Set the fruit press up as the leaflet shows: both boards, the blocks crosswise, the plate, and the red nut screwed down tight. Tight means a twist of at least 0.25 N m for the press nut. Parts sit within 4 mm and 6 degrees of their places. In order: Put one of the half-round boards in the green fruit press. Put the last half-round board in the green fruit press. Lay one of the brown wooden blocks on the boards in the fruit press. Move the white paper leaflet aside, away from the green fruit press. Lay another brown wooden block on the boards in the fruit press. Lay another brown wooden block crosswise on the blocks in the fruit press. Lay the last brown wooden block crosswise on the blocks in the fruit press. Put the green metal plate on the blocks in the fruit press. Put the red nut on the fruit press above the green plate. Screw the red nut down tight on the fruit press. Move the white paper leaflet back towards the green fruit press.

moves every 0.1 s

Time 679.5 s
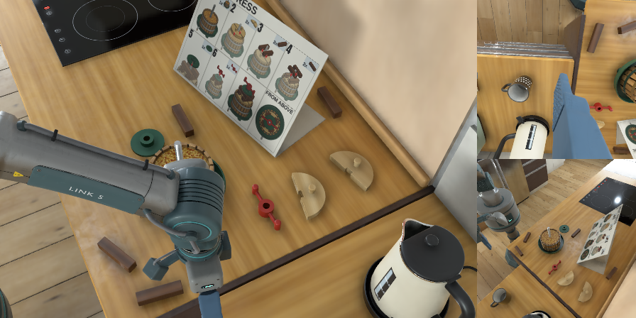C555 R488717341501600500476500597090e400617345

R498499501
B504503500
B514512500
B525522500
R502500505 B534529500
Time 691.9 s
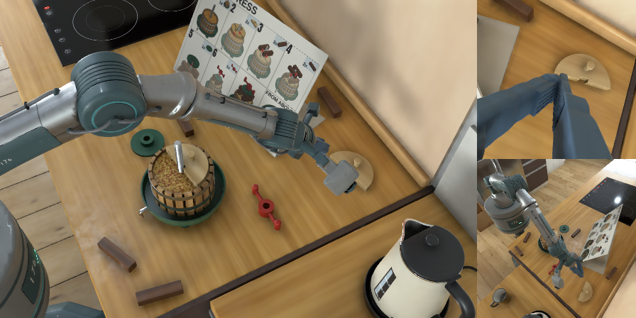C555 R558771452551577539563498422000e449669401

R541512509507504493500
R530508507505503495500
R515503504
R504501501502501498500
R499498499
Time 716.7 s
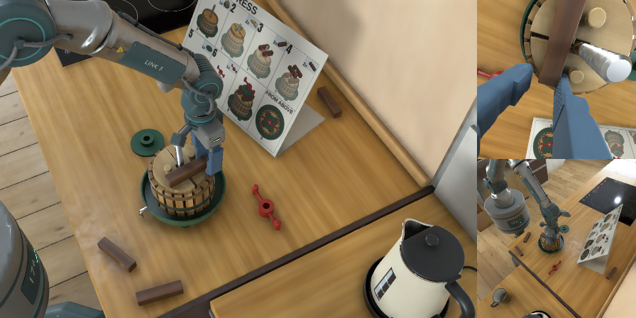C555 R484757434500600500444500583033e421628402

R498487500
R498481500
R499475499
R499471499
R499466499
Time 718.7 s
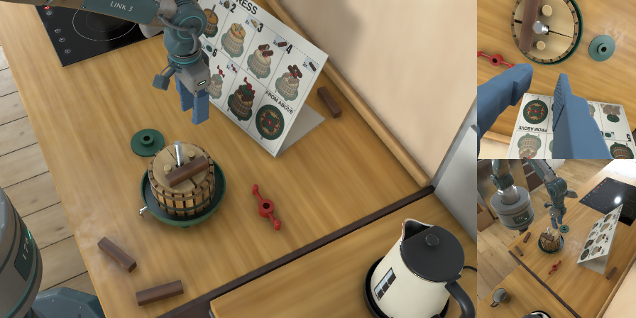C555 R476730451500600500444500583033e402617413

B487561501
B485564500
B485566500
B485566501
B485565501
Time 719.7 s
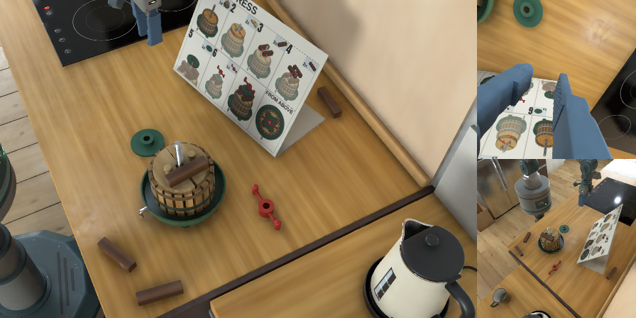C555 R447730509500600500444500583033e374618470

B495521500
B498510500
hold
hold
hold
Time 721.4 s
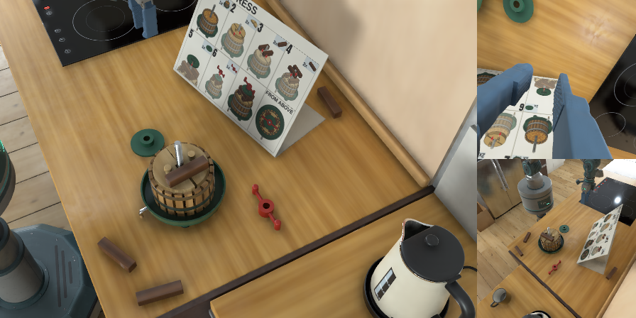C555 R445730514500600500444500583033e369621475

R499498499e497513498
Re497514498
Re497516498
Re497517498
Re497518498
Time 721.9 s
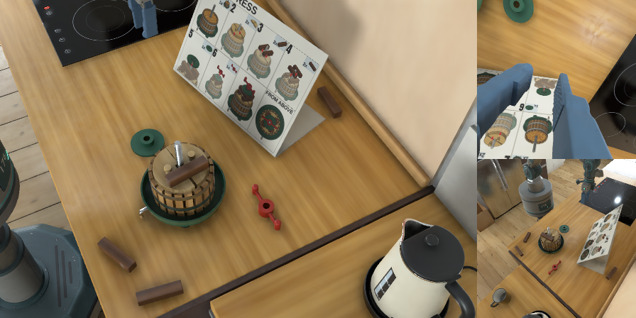C555 R445730514500600500444500583033e366628473

Re497518498
Re497518498
Re497519498
Re498520499
Re498520499
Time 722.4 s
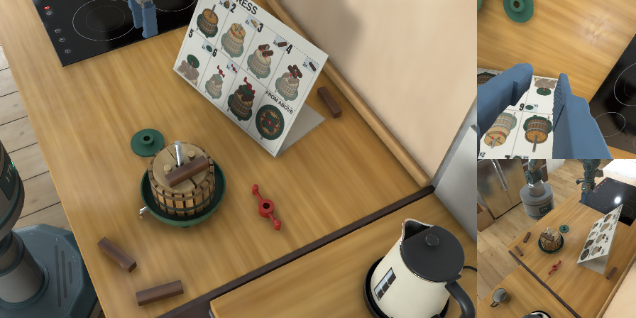C555 R445729514500600500444500583033e363637472

Re498520499
Re499520499
Re499520499
Re499520500
Re500521500
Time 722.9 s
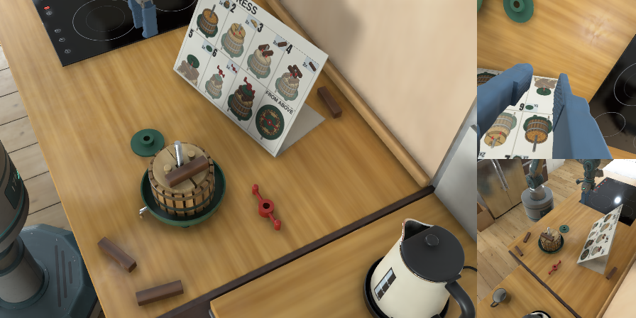C555 R445729514500600500444500583033e361647470

Re500521500
Re501521500
Re501521500
Re501522500
Re502520501
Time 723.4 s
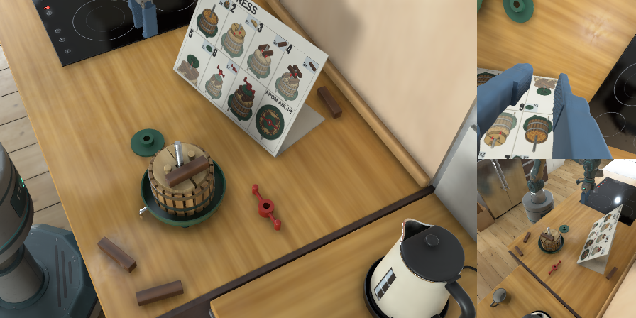C555 R445729514500600500444500583033e360657470

R499500499e502517501
Re502513501
Re503511501
Re503510501
hold
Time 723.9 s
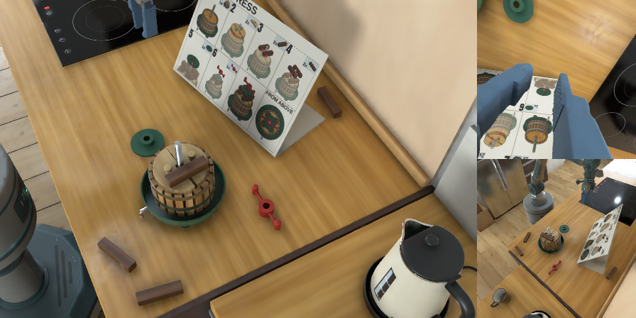C555 R444730514500600500444500583033e360664470

hold
hold
hold
hold
R497508512493487497500
R495516524485473494500
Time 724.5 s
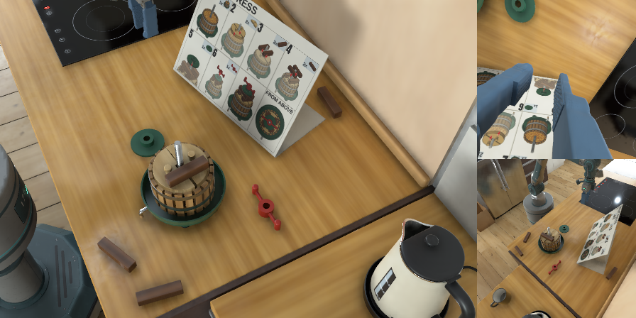C555 R444731515502600497438504579033e360665471

R493519531481467494500
R493518530480468495500
R493517529479469497500
R493518529478470500500
R494518528477471502500
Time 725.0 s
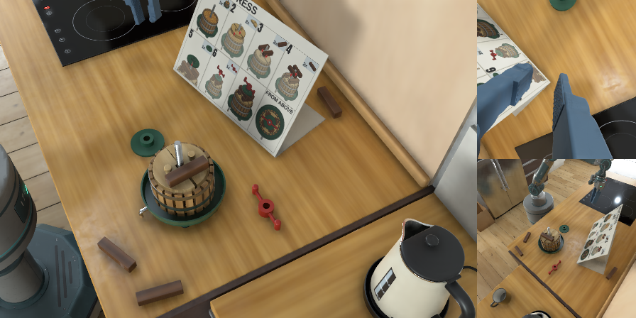C555 R441741532520592466407529524033e360671489

R495517527476472504500
R497517526475473505500
R501518523474474507500
R507520518473476508500
R514521513472478509500
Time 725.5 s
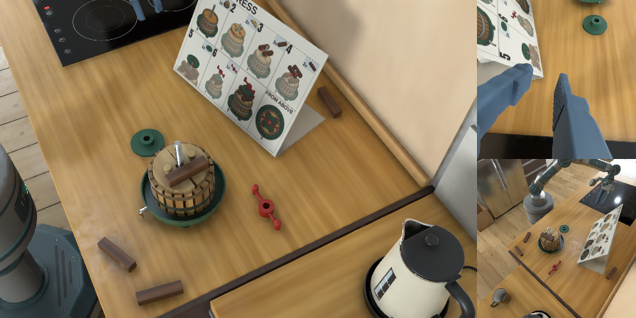C555 R441752546535572440408515464033e363687509

R521522508471480511500
R526523503470481512500
R529523500471483513500
R530521498473486513500
R523515497479491509500
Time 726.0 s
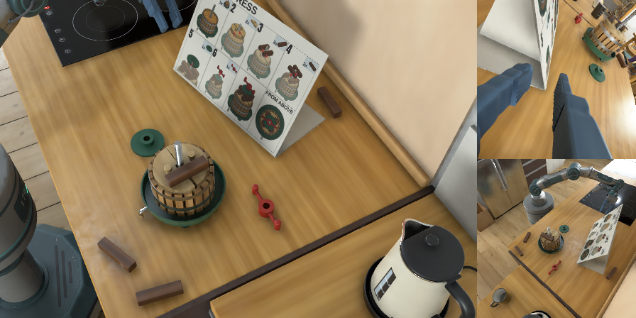C555 R455764549544544422427467440033e373713524

R510507497490496503500
R501500498498498500500
R499497498
hold
hold
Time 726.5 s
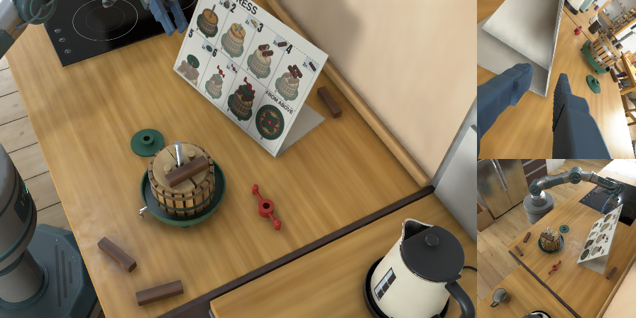C555 R458766549546538420431460440033e374718526

R504504490498500501500
R509508482496499502500
R512510478495498502500
R511508479495498502500
R510509481496498502500
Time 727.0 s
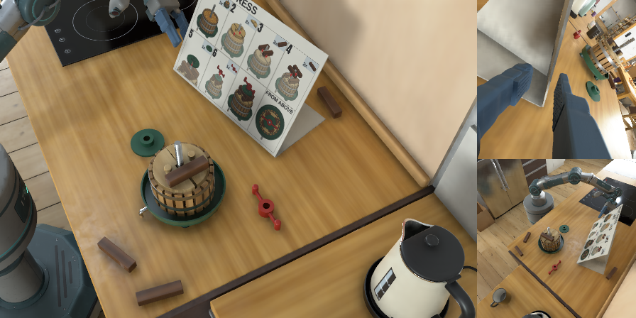C555 R463770541547534419433453442033e377717523

R510508484497498502500
R509507490498499501500
R507505495
R504503498
hold
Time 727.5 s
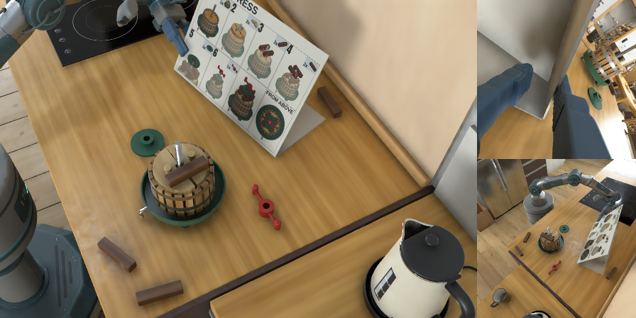C555 R467774537548532418435450443033e379719522

hold
R500499498500500500467
hold
hold
hold
hold
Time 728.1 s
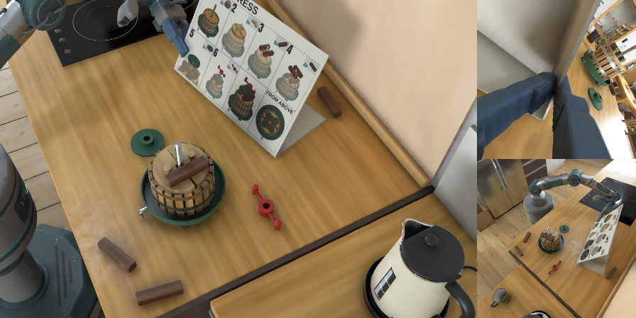C555 R468774537548532418435450442002e380719522

hold
hold
R499494498
R499488498
R499483499
R499481499
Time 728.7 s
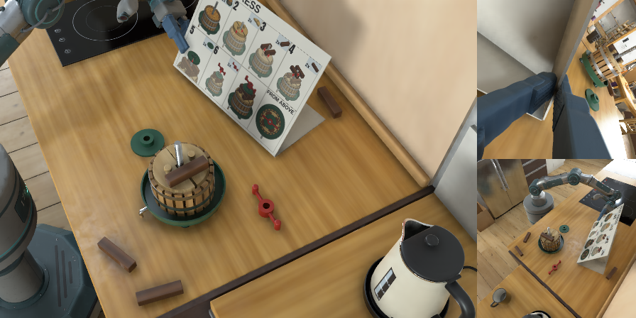C555 R468770537547534418436450442002e379716521

R499480499499500498500
R499480499
R499487499499500497500
R499494498
hold
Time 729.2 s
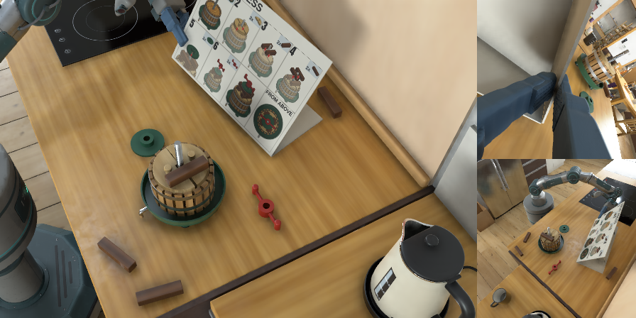C555 R468764537548532418435451442003e378714520

hold
hold
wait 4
R487497496499494499500
R475497494499487499500
R468496493500484499500
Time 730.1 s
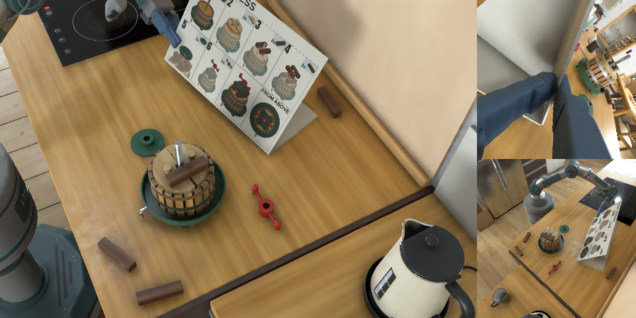C555 R461764535558531425443451435002e373703518

R471497493500484500500
R475499493500485500500
R476499492500485500500
R477498492500485501500
R479498491500485501500
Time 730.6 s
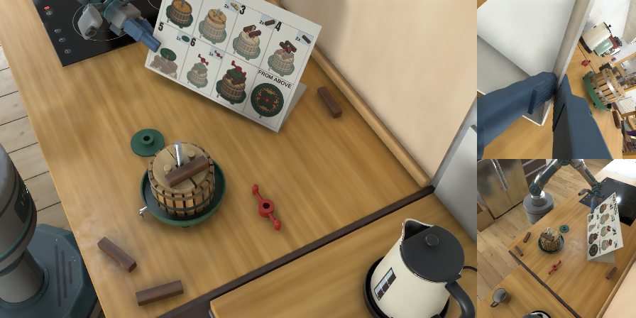C555 R448764532579531446465450420002e359683508

R481498491500485501500
R482499491500485501500
R484498491500485501500
R486499491500486501500
R489502493500489501500
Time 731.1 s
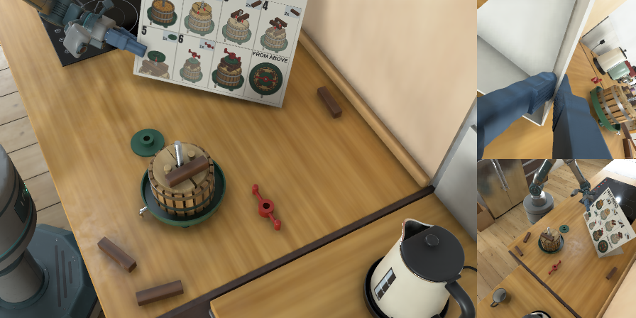C555 R440764528591530471489450414002e350671497

R492507495500493501500
R496512497500496502500
R498516498
R499516499
R500514499500500503500
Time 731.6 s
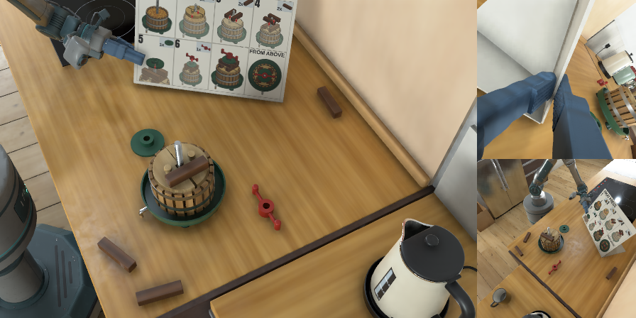C555 R438772527592530475493450414003e351673499

R500511498500499503500
R499507498
R499503499
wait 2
R499502499500499503526
hold
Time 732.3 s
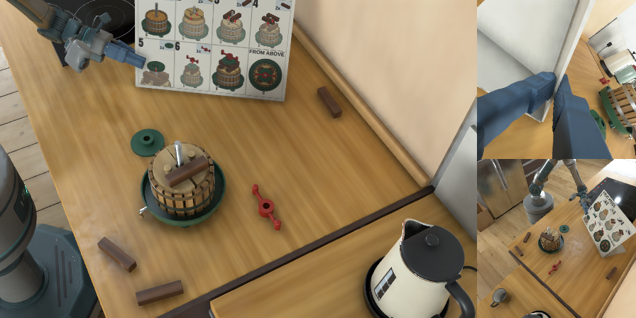C555 R439774527592530475493451413003e352674501

hold
hold
hold
hold
R497498498
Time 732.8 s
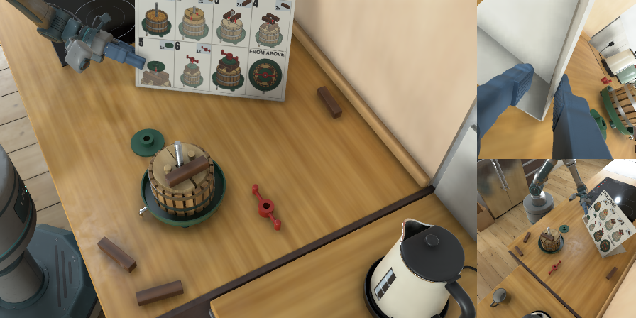C555 R439774527592532476494450413032e352674500

R493495497
R487491497500500500500
R481489498
R476489501500500501500
R474490501501500502500
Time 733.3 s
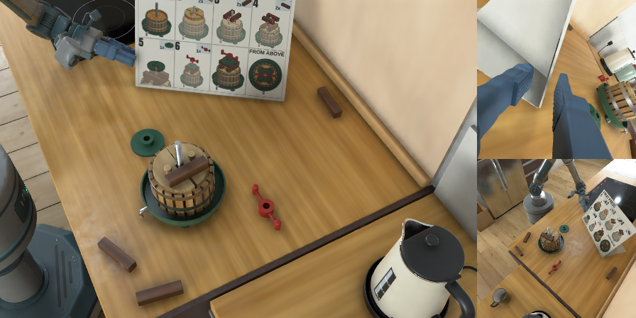C555 R431771527591533476495450413032e346670497

R473493497502500506500
R473497490503500511500
R474499485504500514500
R477501483504501514500
R483501487502501511500
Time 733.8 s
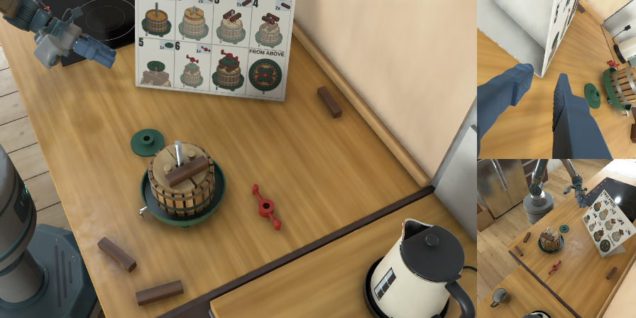C555 R417770522584550479504455411032e337662485

R492500494501500506500
hold
hold
hold
B501496500
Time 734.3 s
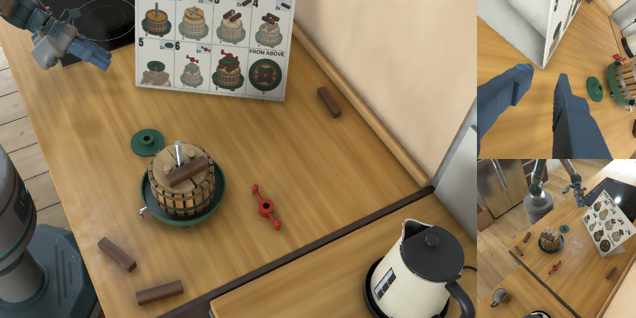C555 R415770521581555479507456410032e336660482

B503485500
B506470500
B509457500
B511449500
B512447500
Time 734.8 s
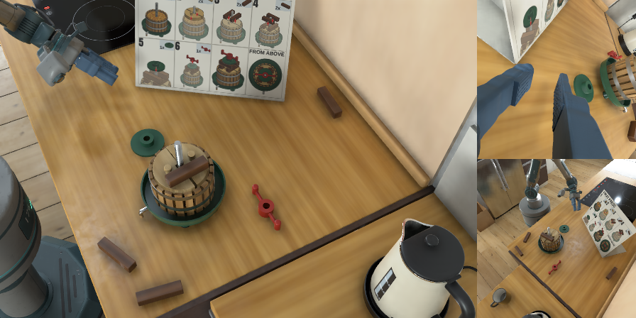C555 R423770505581555479506456410032e343660466

B511452500
B508461500
B505475500
hold
hold
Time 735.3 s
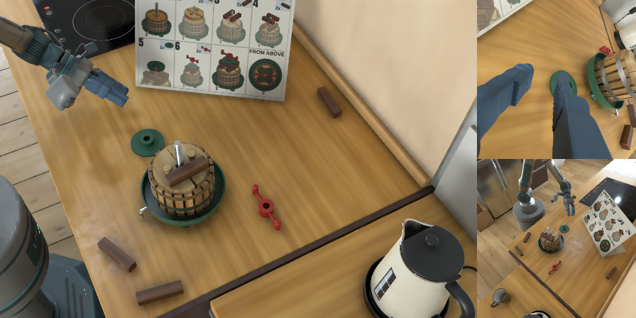C555 R431770488581555479507456410032e351660450

hold
hold
hold
R503496475515510502514
R506493453529520503500
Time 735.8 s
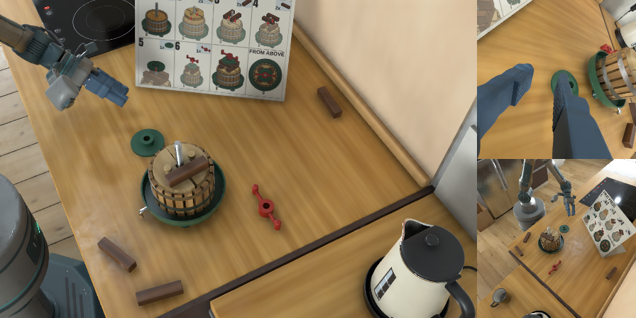C555 R431770486579557479502463407032e351659447

R507491441534524504500
R505493444532526505500
R505493445531528505500
R506492445530529505500
R506492444528530506500
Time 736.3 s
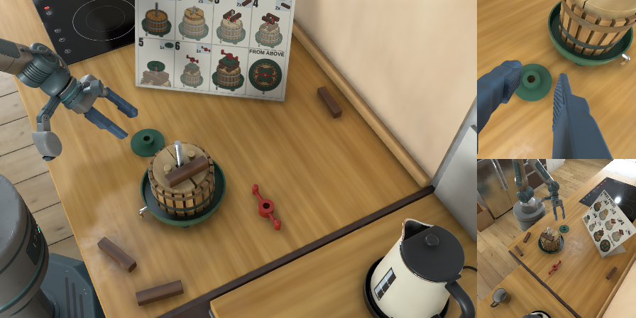C555 R435766456565575484456519412046e340654422

R506493445526532507500
R506495446525533507500
R506497446523534507500
R505499446521534507500
R505501446520535508500
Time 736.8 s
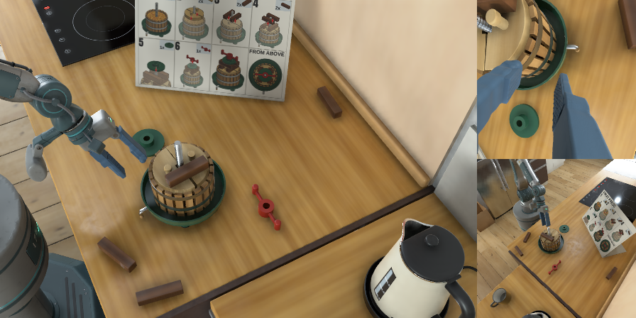C555 R439764427546588489414541469046e333653417

R505504446518536509500
R506507446517537509500
R506509446515538509500
R505509445513538510500
R505510446511538511500
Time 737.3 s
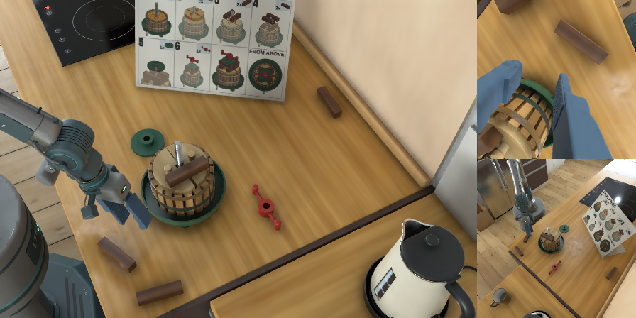C555 R442768397524597495413524544046e348654415

R505510446509539511500
R505510448507538511500
R504509451506536511500
R504507459504530509500
R503505470501523507500
